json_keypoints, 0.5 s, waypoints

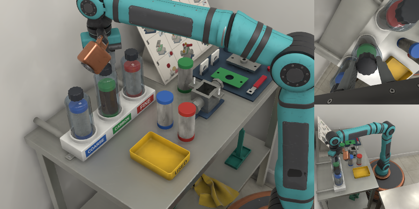R 595 347 1085, 0 0 -100, -40 -92 0, 40. Camera -322 812 1815, 61 -44 -66, -60 -80 -2
{"arm": {"points": [594.7, 346.9, 1204.9, 607.0, 374.9, 1085.0, 583.0, 319.5, 1084.8]}}

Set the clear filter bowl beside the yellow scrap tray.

{"arm": {"points": [587.5, 348.3, 1331.1, 605.8, 366.7, 1211.3, 570.2, 330.7, 1211.0]}}
